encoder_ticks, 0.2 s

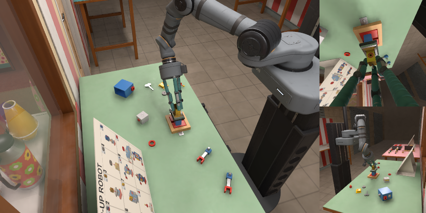R joints 0 59 71 89 6 68 143, 429 -141 119, 2 65 -76, -87 -37 -33, 28. Torso joints 914. Base. Camera 697 568 881, -18 -69 -71, -96 28 -3
2042,2718,2859,3063,2119,2821,3675,28,914,0,0,2048

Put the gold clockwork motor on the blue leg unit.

2043,2715,2866,3057,2122,2817,3676,0,914,0,0,2048
